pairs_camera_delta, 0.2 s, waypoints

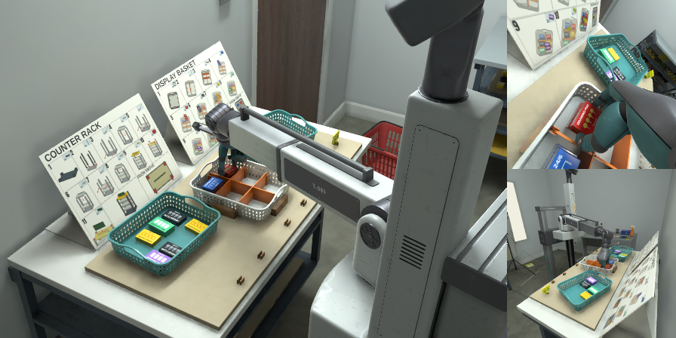R -78 -1 1914, -11 91 40, 48 -30 82, 31, tips 16 11 122, 14 82 123, 7 33 70, -8 29 65, -17 31 57. Base. Camera 1139, 1 -83 -56

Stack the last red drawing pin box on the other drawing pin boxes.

position x=+0 y=-1 z=+0 grip=-1 thumb thumb_x=-1 thumb_y=+1 thumb_z=+0 index index_x=-1 index_y=+0 index_z=+0 middle middle_x=+0 middle_y=+0 middle_z=+0 ring ring_x=+0 ring_y=+1 ring_z=+0 little little_x=+0 little_y=+0 little_z=+0
